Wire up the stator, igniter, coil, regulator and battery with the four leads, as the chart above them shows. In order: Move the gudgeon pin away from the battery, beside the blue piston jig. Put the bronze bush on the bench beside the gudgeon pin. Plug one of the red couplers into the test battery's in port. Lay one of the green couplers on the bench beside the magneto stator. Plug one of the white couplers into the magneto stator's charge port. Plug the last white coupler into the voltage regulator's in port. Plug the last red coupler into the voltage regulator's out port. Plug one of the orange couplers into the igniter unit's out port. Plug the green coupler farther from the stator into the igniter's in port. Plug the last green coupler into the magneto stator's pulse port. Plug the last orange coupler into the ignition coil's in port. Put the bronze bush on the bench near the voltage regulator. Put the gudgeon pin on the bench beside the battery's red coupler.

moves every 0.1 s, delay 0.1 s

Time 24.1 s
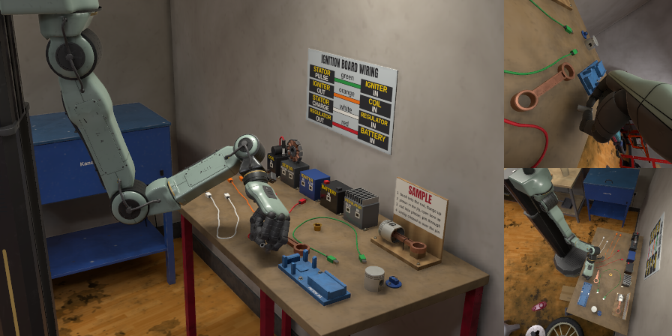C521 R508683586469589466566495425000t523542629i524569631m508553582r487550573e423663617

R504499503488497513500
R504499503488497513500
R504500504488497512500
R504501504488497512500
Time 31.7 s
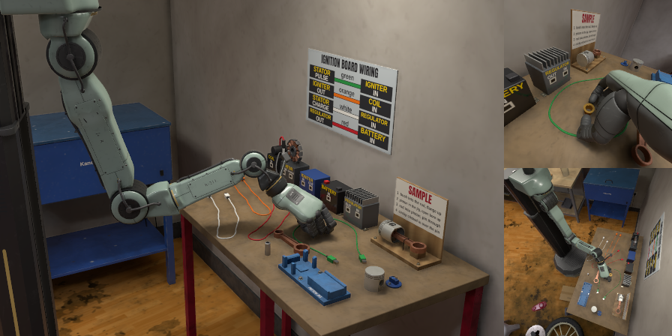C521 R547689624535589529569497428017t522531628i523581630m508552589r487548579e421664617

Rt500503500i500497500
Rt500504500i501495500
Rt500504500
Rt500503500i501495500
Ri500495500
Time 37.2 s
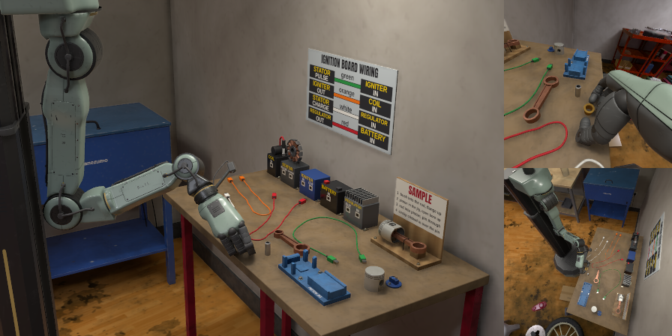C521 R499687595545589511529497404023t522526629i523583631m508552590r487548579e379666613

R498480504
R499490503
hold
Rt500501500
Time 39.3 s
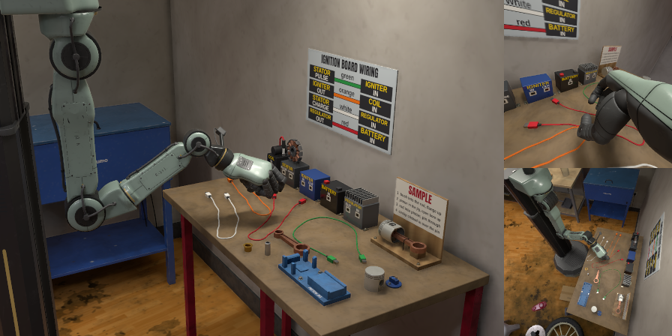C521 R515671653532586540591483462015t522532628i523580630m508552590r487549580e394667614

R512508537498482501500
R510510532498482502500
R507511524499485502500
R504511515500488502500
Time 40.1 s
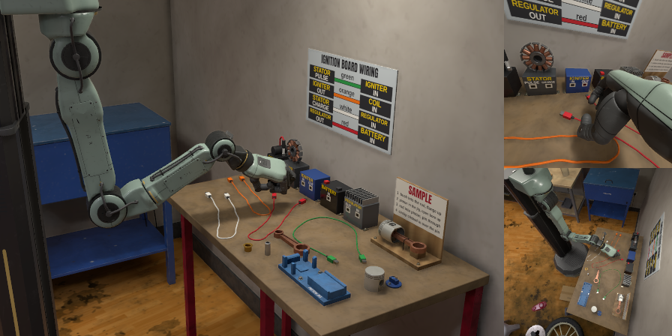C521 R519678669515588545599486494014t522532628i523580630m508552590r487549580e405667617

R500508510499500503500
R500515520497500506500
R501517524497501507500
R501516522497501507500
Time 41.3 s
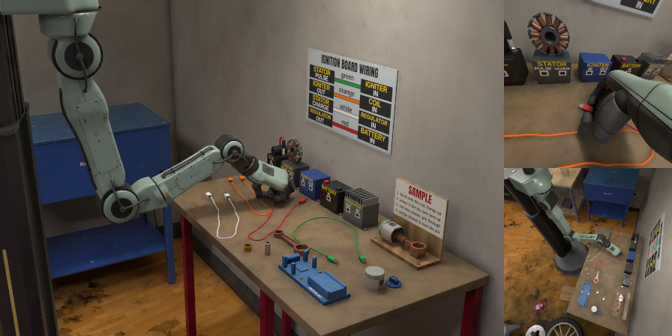C521 R519690681504591541600498494007t523538627i524574629m508552588r487548578e411666621

Rt502520491i504482490m500500496r500500496
Rt502518492i503484492m500500496r500500497
Rm500500496r500500497
Rt502518491i498483491m500500496r500500497
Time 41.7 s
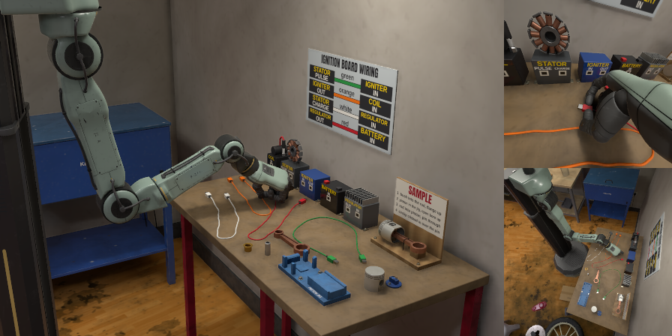C521 R519690681504591541600498494000t523543627i529570629m508552582r487549573e411666621

Rt502519490i498482490m500500496r500501497
Rt503519490i500481489r500501497
Ri503480488m500500497r500501497
Rt503515492i501484491
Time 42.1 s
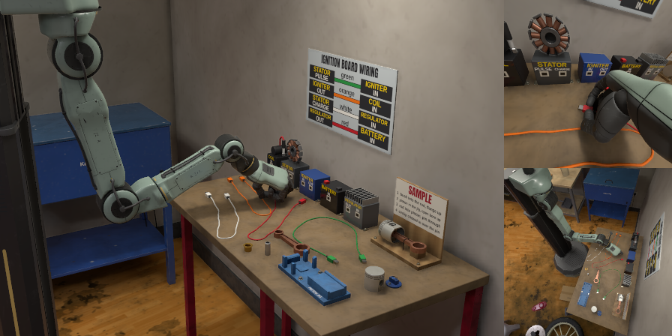C521 R519690681505591541600498494000t520543628i525570630m508553578r487550569e411666621

R500501500t501505498i501494498m500500501r500500501
R499501500499500500500t501500500i501500500
R499501500493498500500t501499500i501501500
R499501500487496500500i501501500
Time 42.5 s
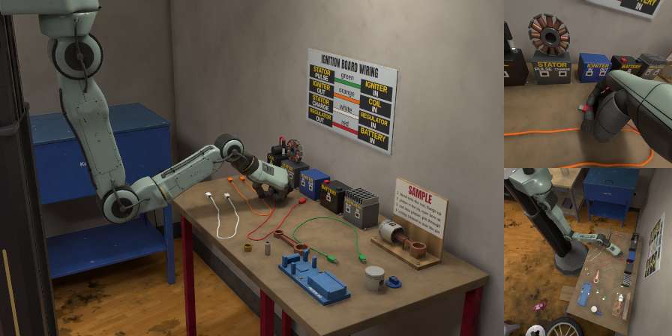C521 R519690681504593537600497495000t521543628i525571630m508552579r487550571e412666622

R499501501484496501500t500498500i501501500
R499500501485496501500t500497500i501503500
R500499500491497500500t500494501i499505500m500500503r500499503
R500499500t501495501i498504500m500500507r500499506
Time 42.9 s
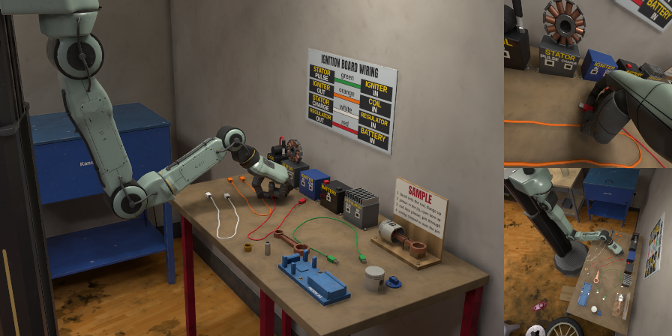C521 R518690680502598518600498501005t521539628i526575631m508552580r487549571e416664626

Rm500500507r500499507
Rt501502501i498498500m500500507r500500506
Rt501505500i500495500
Ri500495500m500500503
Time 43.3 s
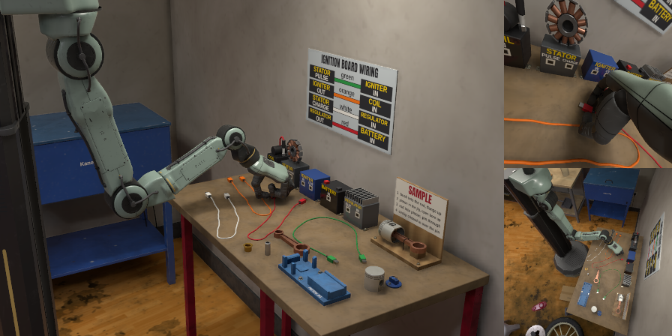C521 R518690680502598518600498502006t522539629i524575631m508552588r487549579e416664626

Ri500495500
Rt500501500i500495500
Rt500497500i500499500
Rt501505497i502493496m500500498r500500498
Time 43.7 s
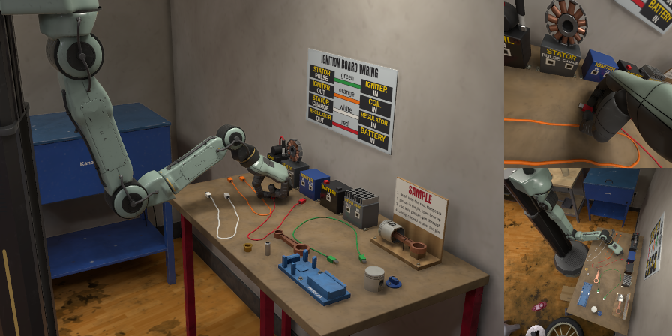C521 R518690680502598518600498502002t522540629i524570631m508552590r487549580e416664626

Rt502514492i503486491m500499496r500500496
Rt503520489i504481488
Rt502519490m500500496r500500496
Rt502521489i504480488m500500496r500500497
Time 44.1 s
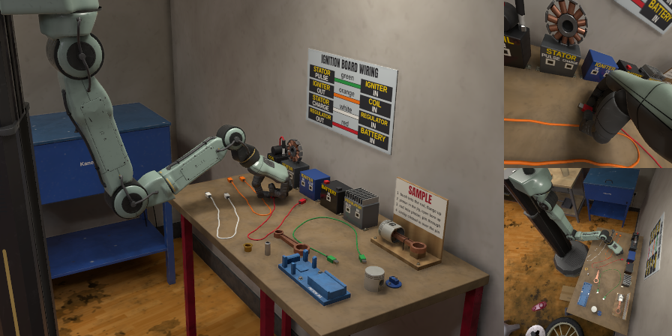C521 R518690680502598518600498502000t523541628i524569630m508551585r487549575e416664626

Rm500500496r500500497
Rt503521489m500500496r500501497
Rm500500496r500501497
hold
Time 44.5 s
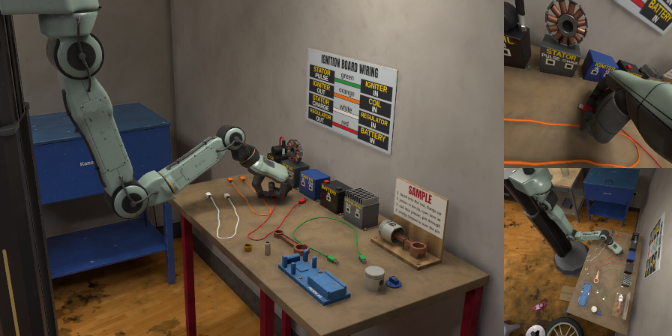C521 R518690680502598518600498502000t522542628i525569631m508552580r487550571e416664626

R500495500m500501497r500501497
R500490500
R501488499501504498500
R502488497502508496500m500501498r500501498
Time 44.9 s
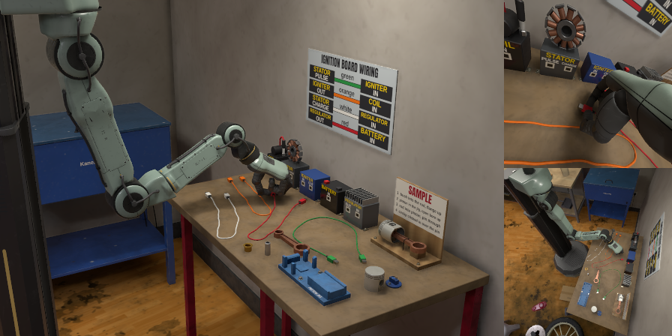C521 R519686680505598519600496497000t522542628i525569631m508553577r487551568e417664626

R504487493504511493500
R507486489506513492500
R510490485506514492500
R512494482506515493500
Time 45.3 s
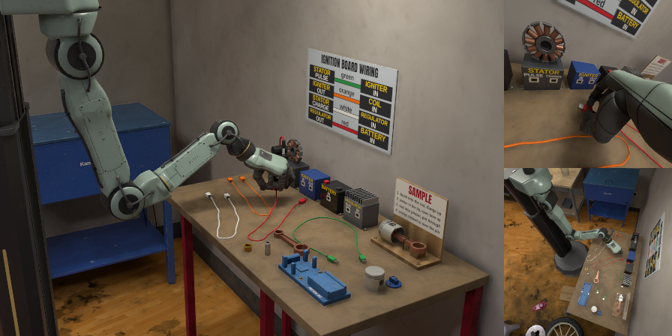C521 R522681676518595524597486480000t522542628i525569631m508554576r487551567e413665624

R512497481505515494500
R512498480504515494500
R513499480504515495500
R513499481504515497500
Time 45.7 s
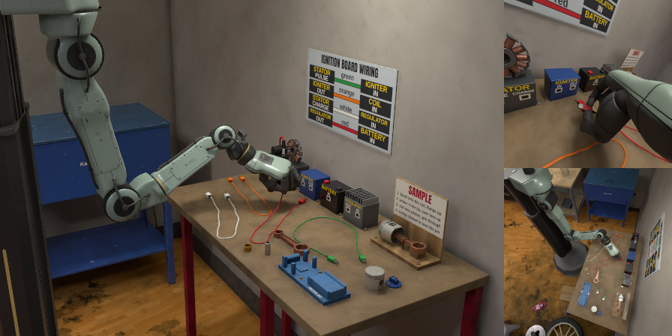C521 R528680667532591525588481457000t522542628i525569631m508554576r487551567e411666623

R513499482503515499500
R513499482503515500500
R513499482502514502500
R514498481501515503500
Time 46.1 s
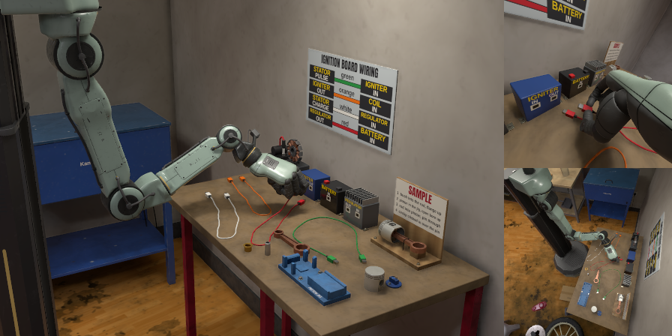C521 R534679659537590522576484437000t522542628i525569631m508554576r487551567e416665625

R515498481501515504500
R515500483501515506500
R517502487500515507500
R519503491499515508500
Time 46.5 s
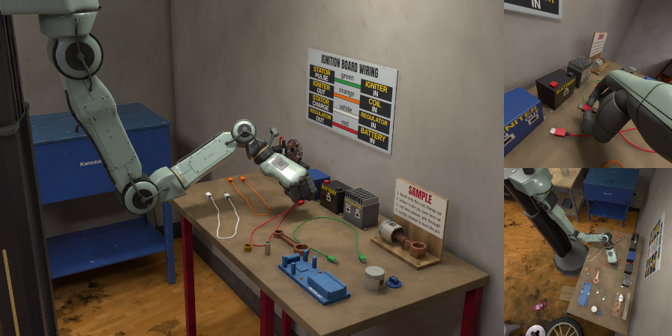C521 R541679651534593515561490421000t522542628i525569631m508554576r487551567e427661629

R518505498499515509500
R515505504499514509500
R510504506498511508500
R506502504498508506500
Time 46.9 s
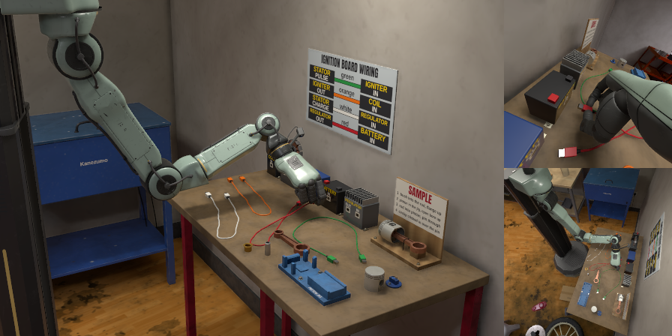C521 R547682651524597507544496410000t522542628i525569631m508554576r487551567e442653637

R503501502
R501500501500501500500
hold
R500499500500500500500
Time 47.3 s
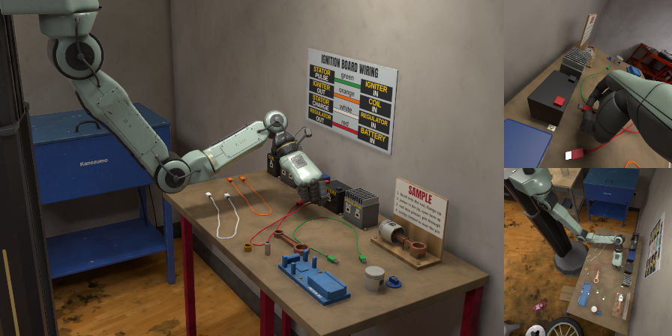C521 R548682651522597506540496409000t522542628i525569631m508554576r487551567e444651638

hold
R504500502499501502500
R508500505498503503500t505520489
R509499505
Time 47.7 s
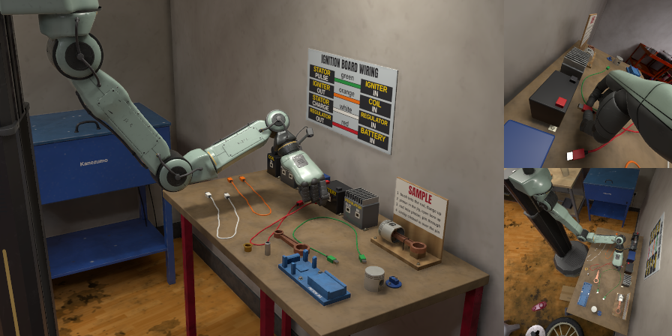C521 R550682652520598504539496408000t522542628i525569631m508554576r487551567e448649640

R507500504
R506499503
R505499503
R504500503
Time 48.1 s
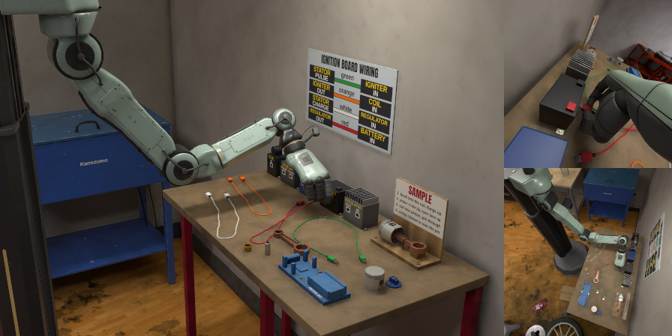C521 R552682654519598503538496408001t523541628i525569631m508554576r487551567e450647641

R504500503
hold
hold
hold
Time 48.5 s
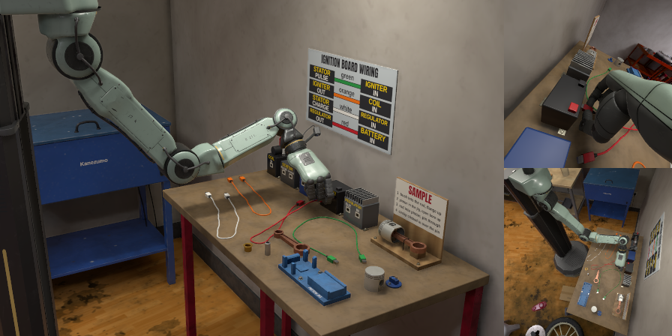C521 R553682654519598503538496408001t523541628i525569631m508554576r487551567e451646642

hold
R497500498
R492500496
R493500496
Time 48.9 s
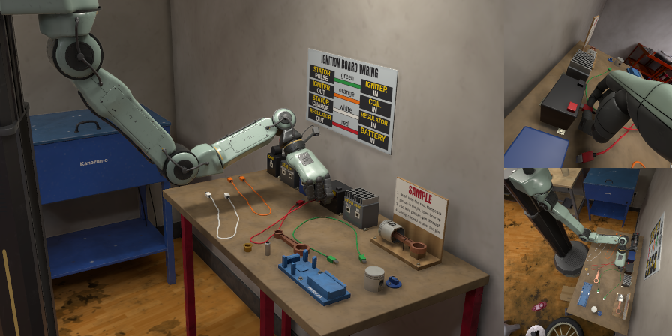C521 R551682653520598504538496408000t525541628i525568630m508554576r487551567e449648641

hold
hold
hold
hold
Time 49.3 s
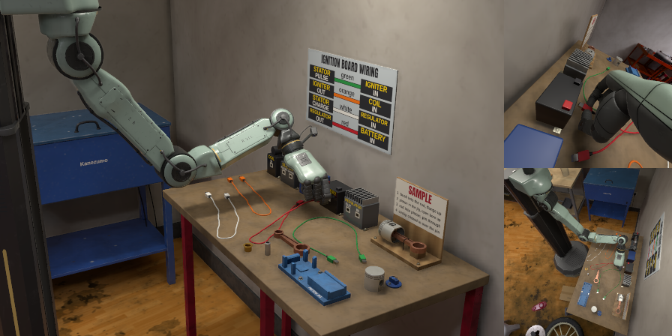C521 R551682653520598503538496408000t525541628i525568630m508554576r487551567e449648641

hold
hold
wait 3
R501501500500495500500
R502502500500490500500
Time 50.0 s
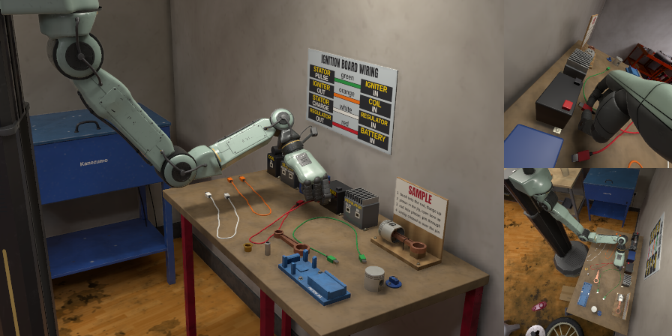C521 R551682653519598504539496408000t525541628i525568630m508554576r487551567e448649640

R502502500500488499500
R502501501500489499500
R503501502500493499500
R505500503
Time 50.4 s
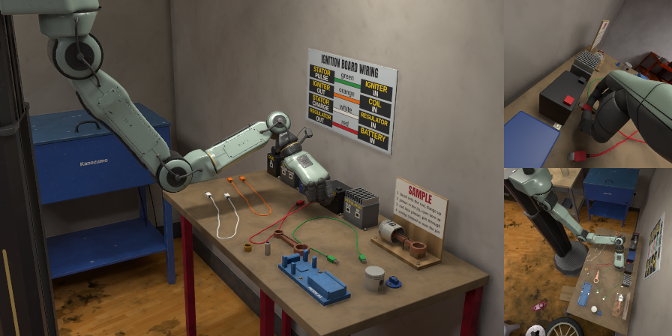C521 R552683653519598507554495416000t525541628i525568630m508554576r487551567e445651638

R505501503
R504500502
Rt501521489
hold
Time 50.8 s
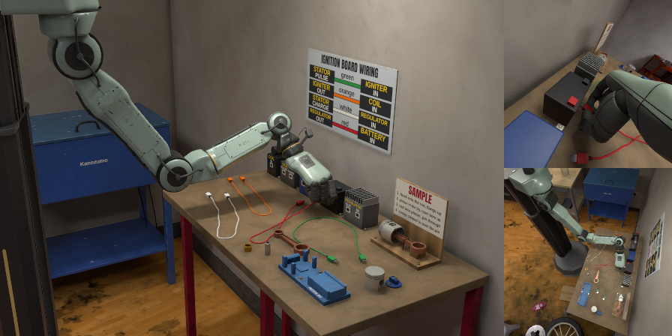C521 R553683654520598507554495416000t525541628i525568630m508554576r487551567e446650638

R502500502
hold
hold
R496500498
